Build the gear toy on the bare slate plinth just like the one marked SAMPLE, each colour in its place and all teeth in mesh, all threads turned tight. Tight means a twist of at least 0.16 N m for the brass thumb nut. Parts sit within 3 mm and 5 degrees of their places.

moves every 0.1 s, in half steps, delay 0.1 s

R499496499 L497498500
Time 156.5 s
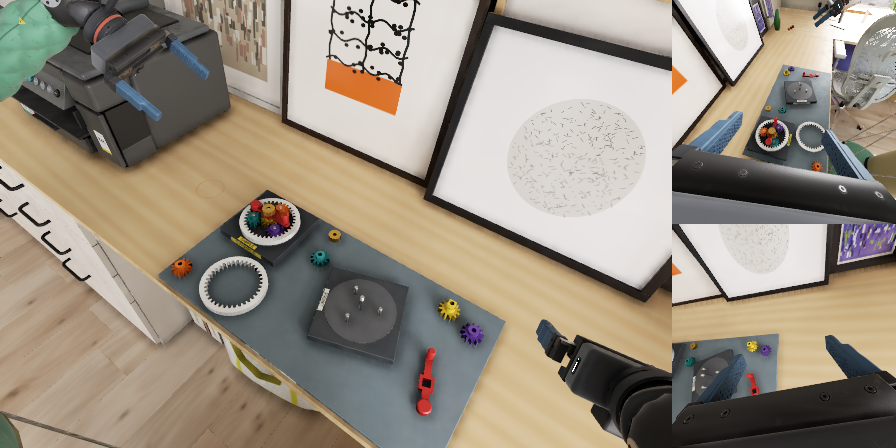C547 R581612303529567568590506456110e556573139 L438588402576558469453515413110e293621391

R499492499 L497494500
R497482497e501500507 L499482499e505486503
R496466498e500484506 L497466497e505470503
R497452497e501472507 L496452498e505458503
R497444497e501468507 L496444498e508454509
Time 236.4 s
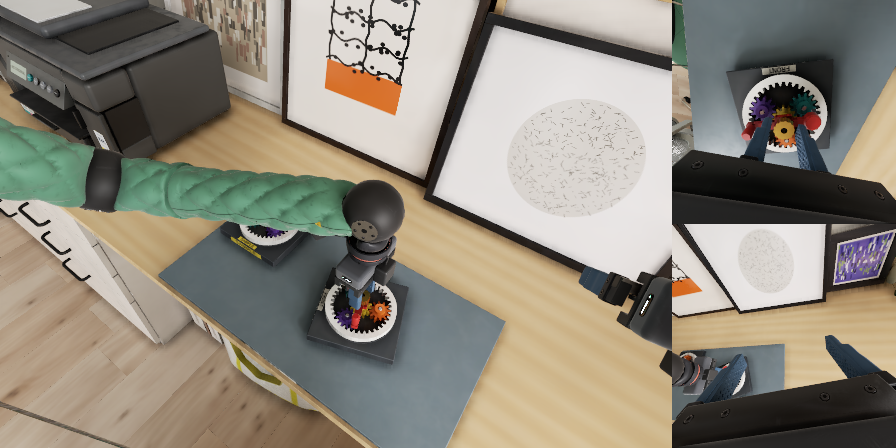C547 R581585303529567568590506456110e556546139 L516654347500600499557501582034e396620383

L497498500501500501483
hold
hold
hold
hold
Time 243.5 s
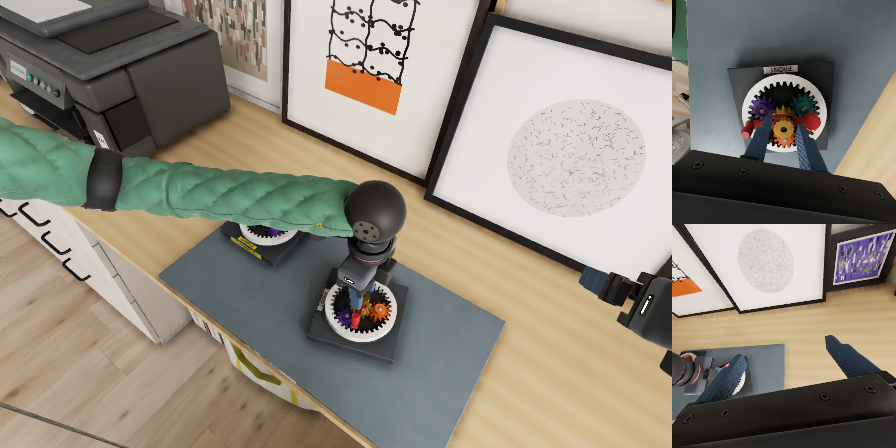C547 R581585303529567568590506456110e556546140 L516654347500600500555500583034e397620384

hold
hold
hold
hold
L497496500500548500500
L497498500500594500500
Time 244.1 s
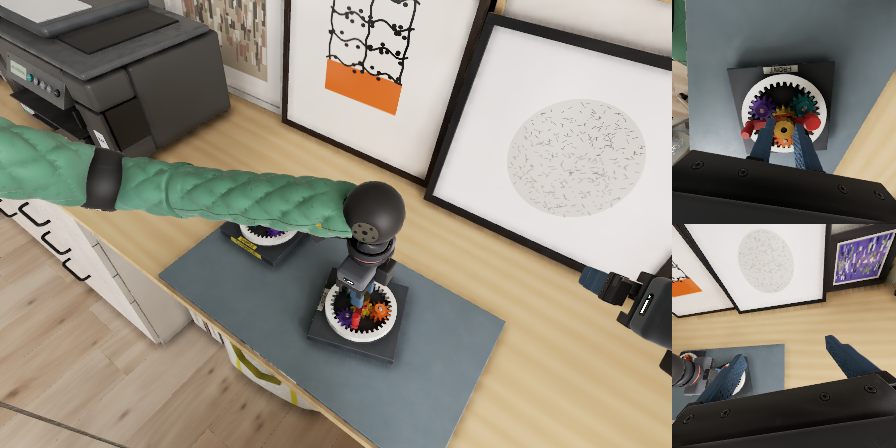C547 R581585303529567568590506456110e556546139 L516654347500600501557499582026e397618386

L497498500500616500500
L497496500500614500500
L496496498501616501500
L496496498501618501500
L496496498500616500500
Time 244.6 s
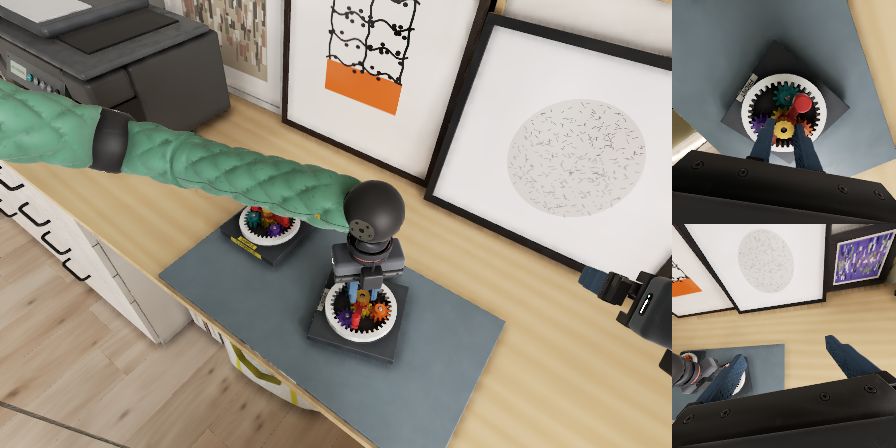C547 R581585303529567568590506456110e556545139 L516654347500600500600500493026e401602400

L496496498500614500500
L496496498500614500500
L496496498500614500500
L496496498500616500500
L494496500500614500500
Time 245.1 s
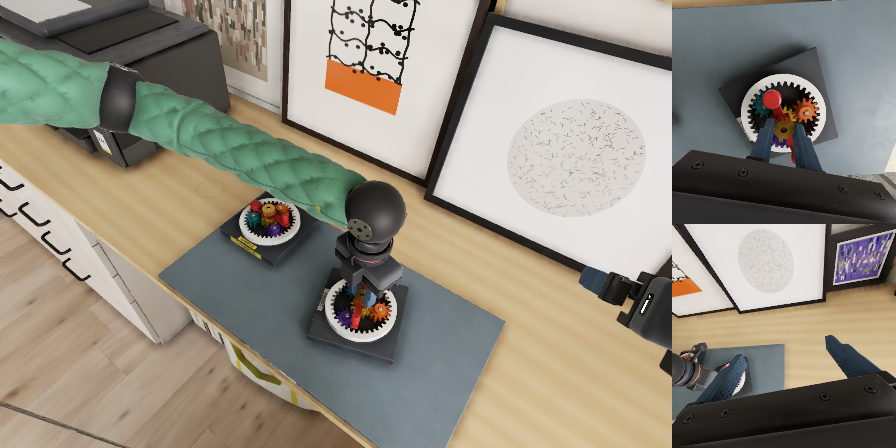C547 R581585303529567568590506456110e556545139 L516654347500600500554500416026e405591407

L494496500500616500500
L494496500501614499500
L494496500503614500500
L494496500501614501500
L496496501501618501500
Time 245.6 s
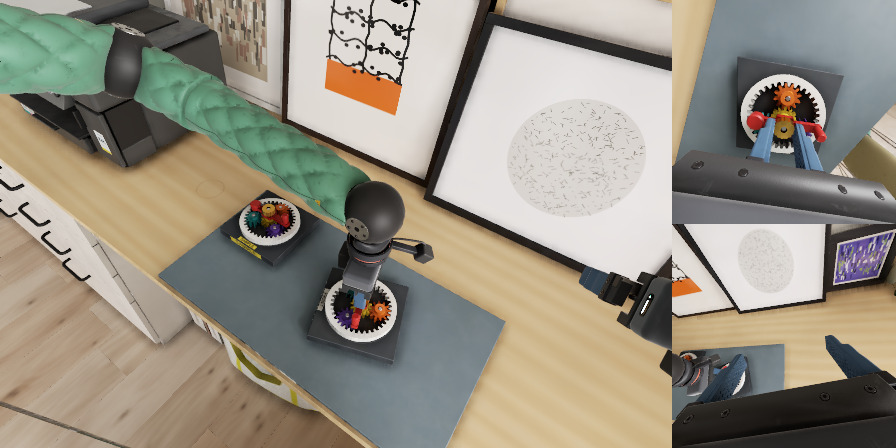C547 R581585303529567568590506456110e556545139 L516654347501600500446500416026e411574414

L496496501501614501500
L496496501501614501500e534450507
L496496501500614500500
L496496501500614500500
L496496501503616500500
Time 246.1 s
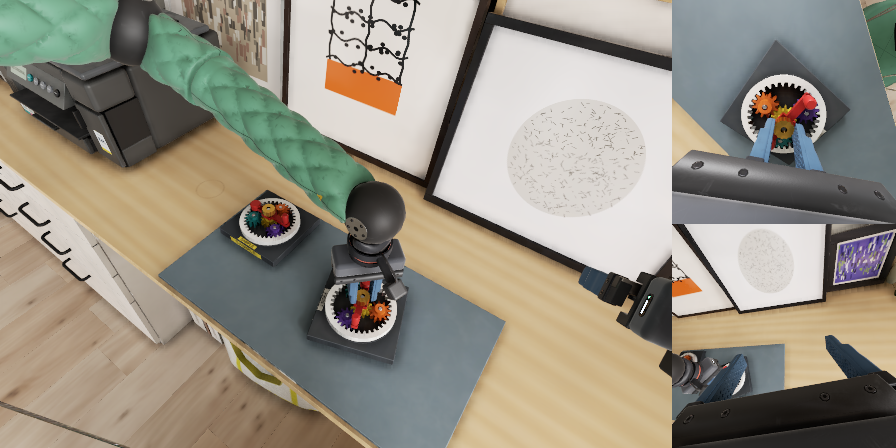C547 R581585303529567568590506456110e556545139 L516654347500600500400500494026e416564416

L496496501503616500500
L496496501500616500500
L496496501500614500500
L496496501503616500500
L497496500503616500500
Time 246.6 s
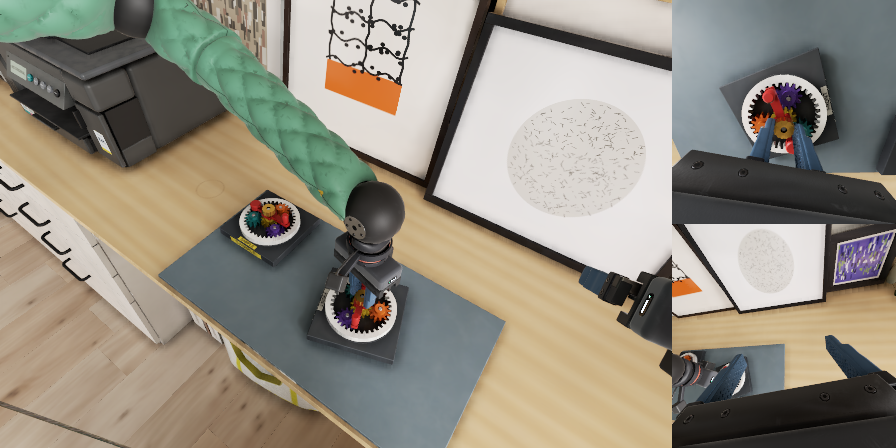C547 R581585303529567568590506456110e556545139 L516654347500600499444501583026e421553417

L497496500500606500510
L497496500500570500508
hold
hold
L499498501501492501500
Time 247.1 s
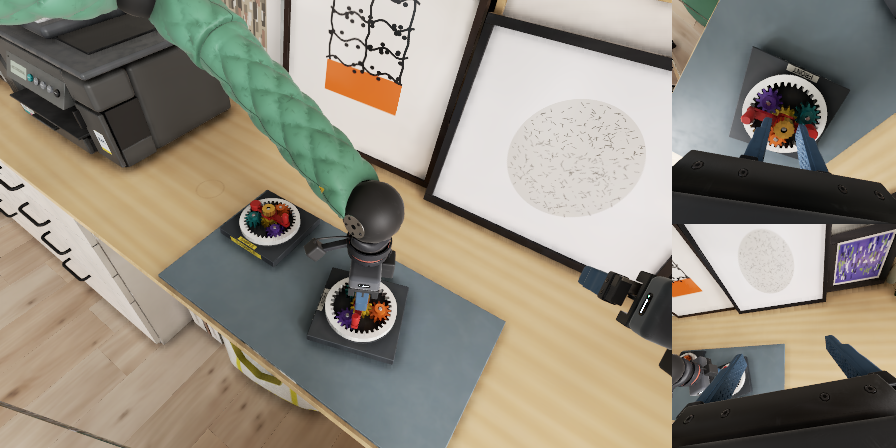C547 R581585303529567568590506456110e556545139 L516654347500600500513500599034e424546417

L499498501500458500500
L497498500500420500500
L496498498500400500500
L497496500500394500500e492534494
L497496500501394499500
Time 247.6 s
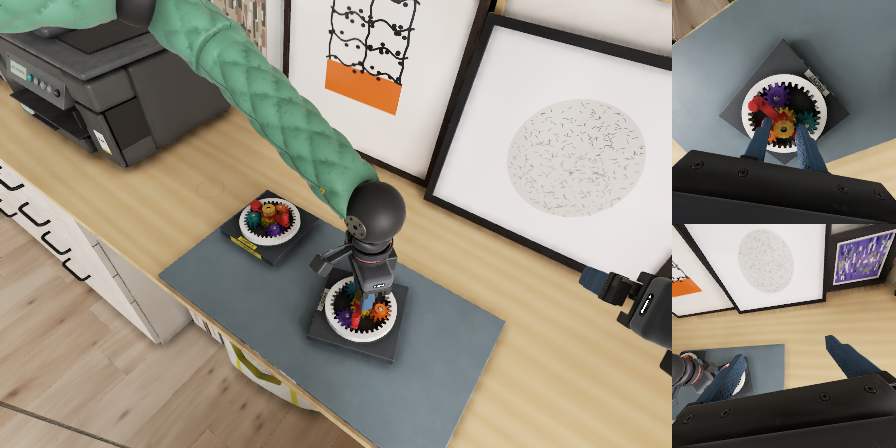C547 R581585303529567568590506456110e556545139 L516654347500600500458500591034e422552417

L497496500501394499500
L497500497500396500500
L497498500500394500500
L497498500499394499500
L497496500500396497500
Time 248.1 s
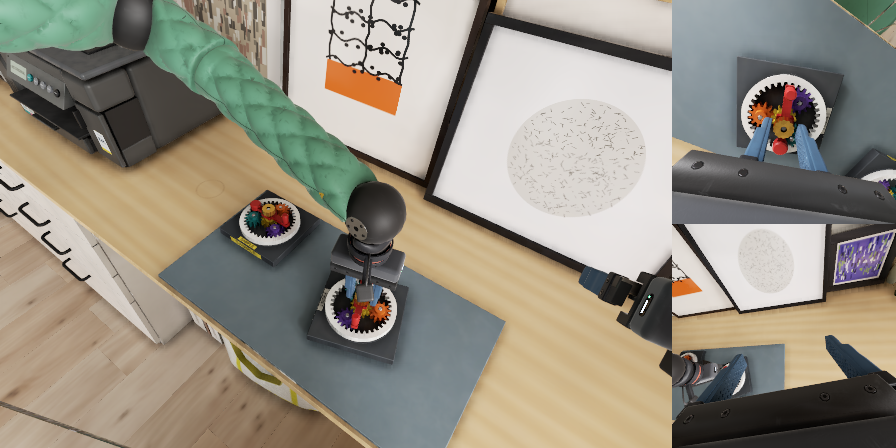C547 R581585303529567568590506456110e556545139 L516654347500600500402500518034e417562416

L497498500500394500500
L497498500500396500500
L499498501500396500500
L499498499501394499500
L497498500501396499500
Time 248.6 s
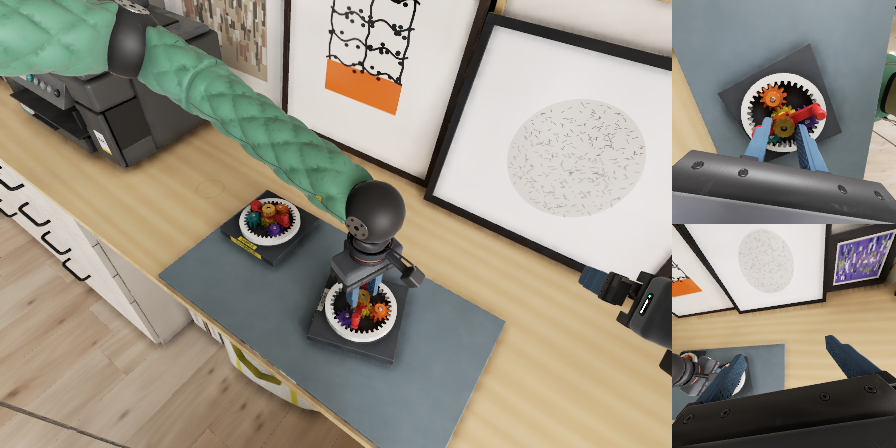C547 R581585303529567568590506456110e556545139 L516654347500600500423500437034e412571415

L497498500500400500500
L497496500500438500500
L496498498500476500500
hold
L497498500500500500483
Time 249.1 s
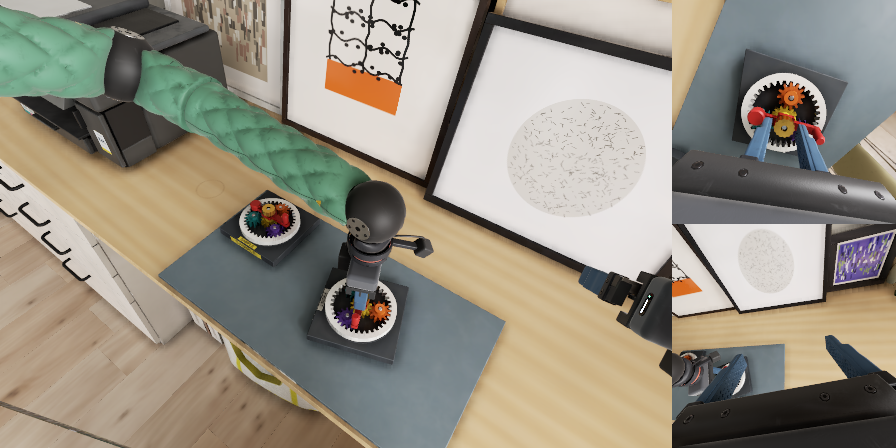C547 R581585303529567568590506456110e556545139 L516654347500600500478500402034e409580412

hold
hold
hold
hold
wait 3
L497498500501544499500e518476505
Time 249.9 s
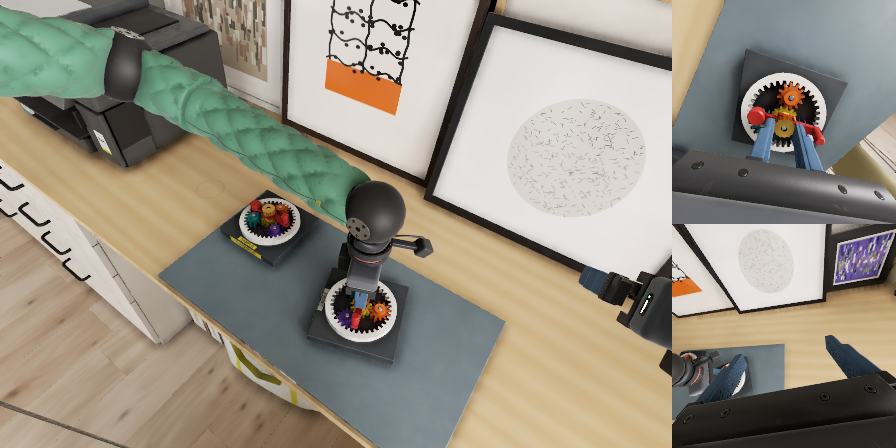C547 R581585303529567568590506456110e556545139 L516654347500600500478500402026e409580412

L497498500501590499500
L497498500500610500500
L497498500500612500500
L497498500500612500500
L497498500500608500500
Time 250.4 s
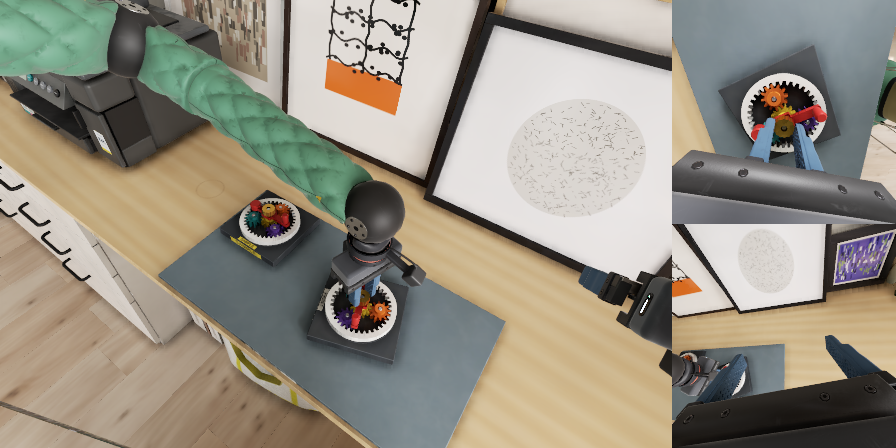C547 R581585303529567568590506456110e556545139 L516654347500600500414500448026e413570415

L496498498500610500500
L496498498500610500500
L496498498501612499500
L496498498501612499500
L496498498500612500500
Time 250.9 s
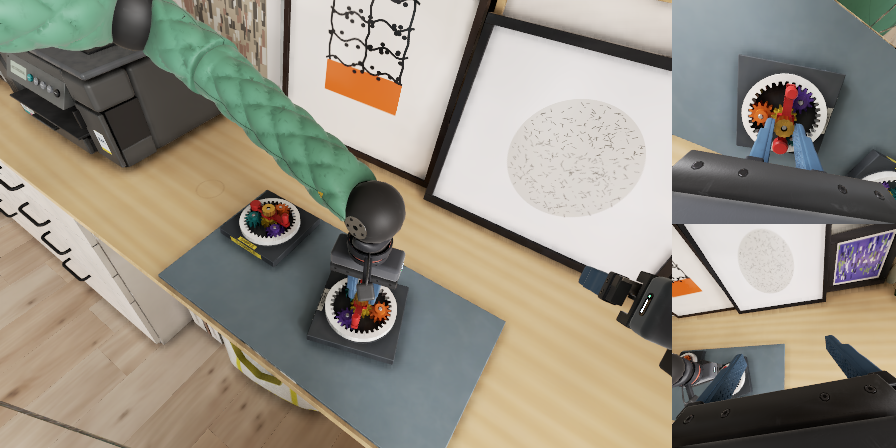C547 R581585303529567568590506456110e556545139 L516654347501600500410501543026e418559417

L496498498501606501500
L494498500501584501500
L496496501500554500500
L496496501500540500500
L499496501500534500500
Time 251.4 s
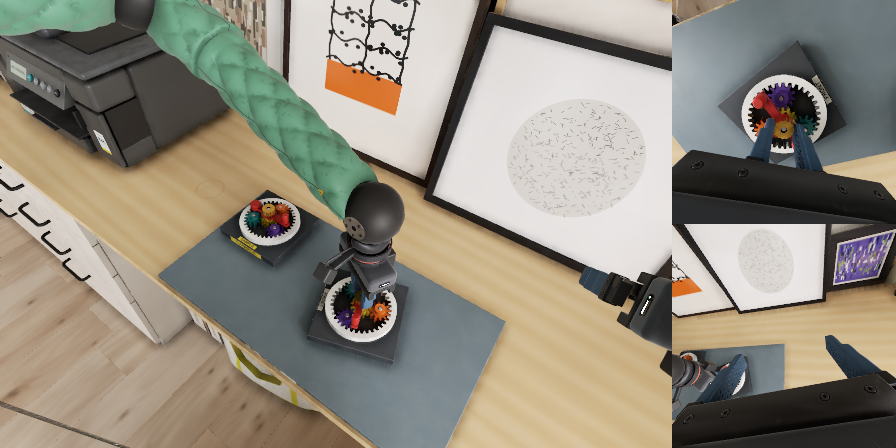C547 R581585303529567568590506456110e556545139 L516654347500600500465500594026e422551417

L499496501500522500500
hold
hold
L499496501500514500500
L499496501500526500500
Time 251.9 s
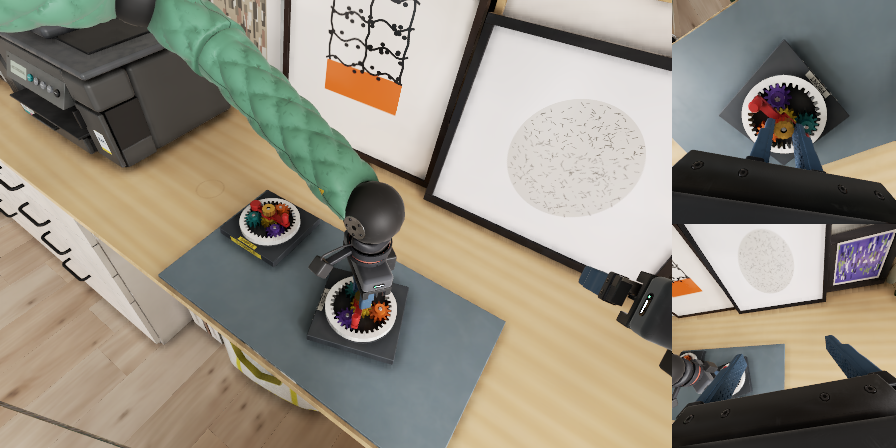C547 R581585303529567568590506456110e556545139 L516654347500600500474500597026e423550417

L499496501501530499500
L499496501501530499500
L497496500500532500500
L497496500500530500514
L497496500500518500500
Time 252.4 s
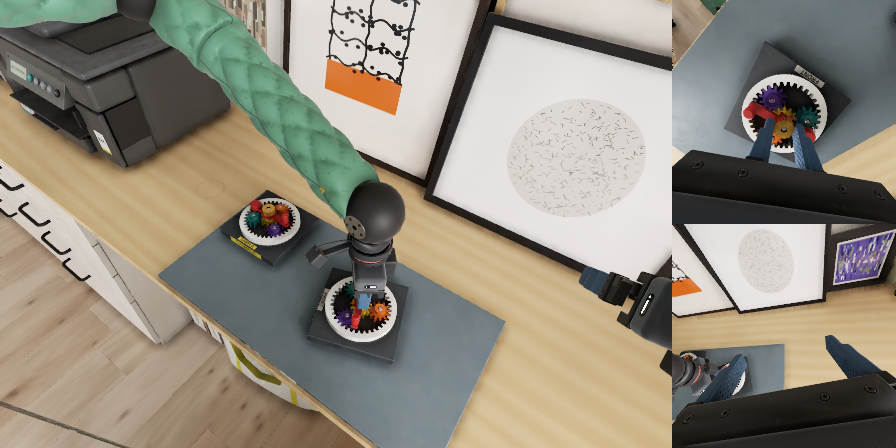C547 R581585303529567568590506456110e556545139 L516654347500600500500500600026e424548417

hold
hold
L497496500
L497486500501494499500
L497474500501484499500
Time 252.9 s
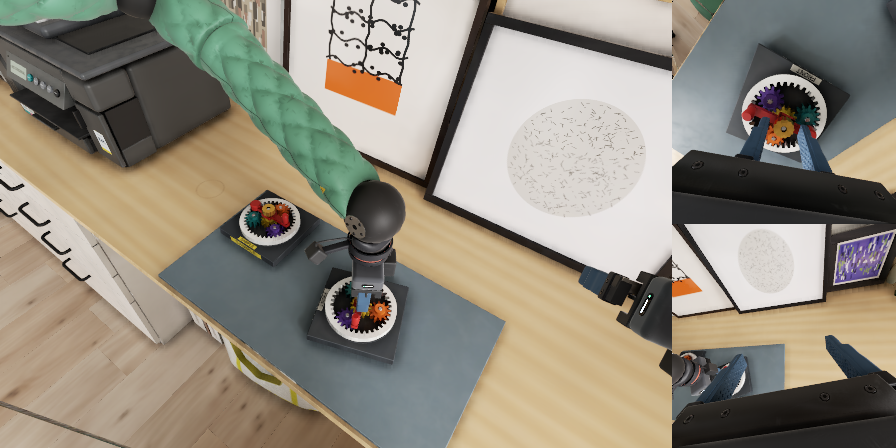C547 R581585303529567568590506456110e556545139 L516653347500600500504500600040e424546417

L497462500500474500500
L496456498500470500500
L492448500500470500500
L486440499500472500500e494476508
L475430496500480500500e489466512
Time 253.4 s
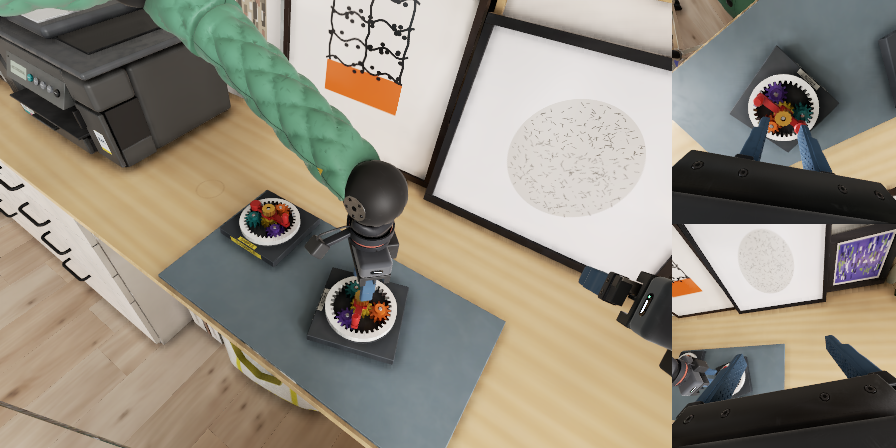C547 R581585303529567568590506456110e556545139 L515642347500600500479500598040e422542420

L465428494500490500500e484464515
L465442494e482474513
L475460496e493480507
L485478498e497494503
Le506498497
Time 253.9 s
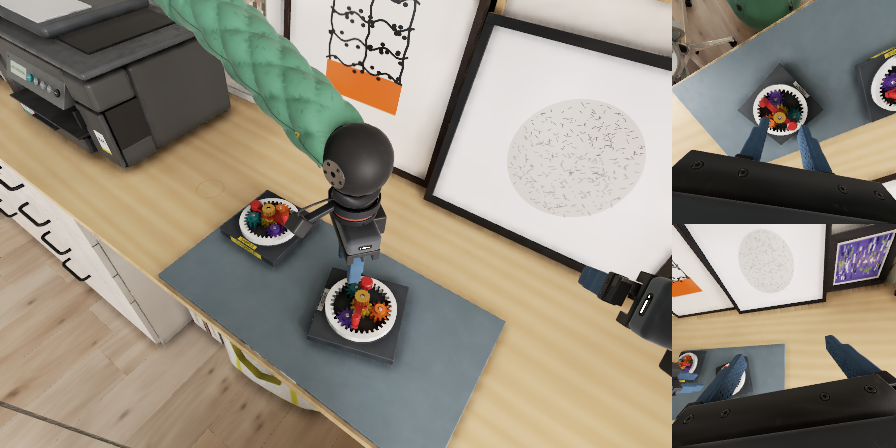C547 R581585303529567568590506456110e556545139 L508629346501600501475500597040e417534423

hold
hold
hold
hold
hold
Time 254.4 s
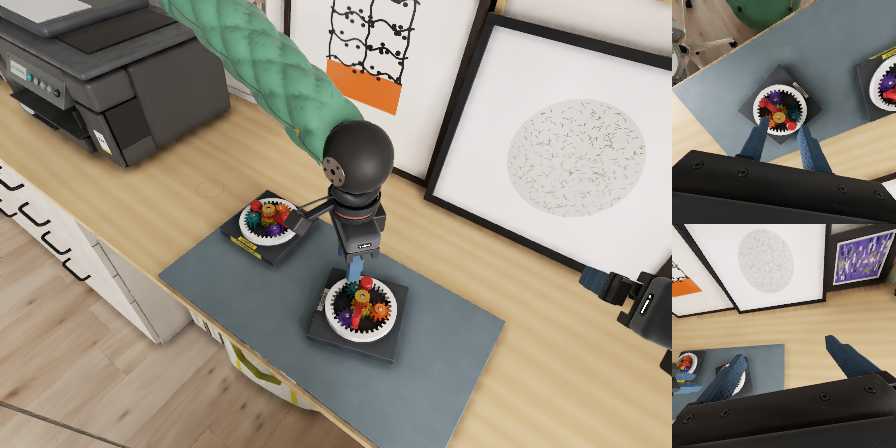C547 R581585303529567568590506456110e556545139 L508629346500600500475500597040e417534423

hold
hold
hold
hold
hold
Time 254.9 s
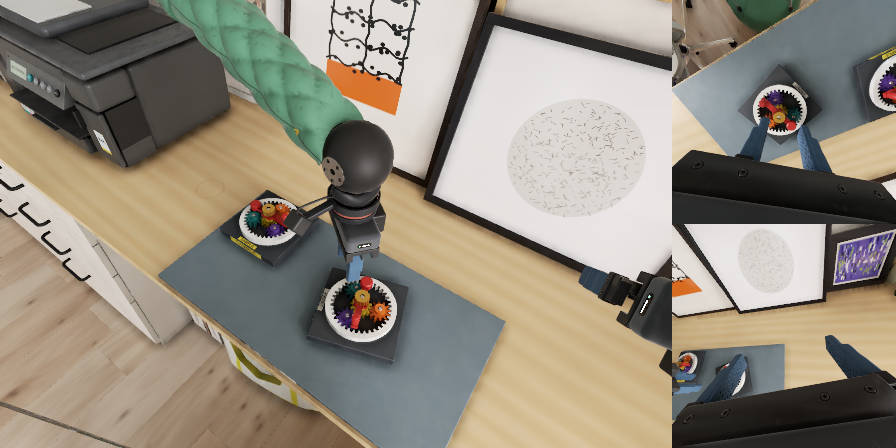C547 R581585303529567568590506456110e556545139 L508629346500600500475500597040e417534423

done
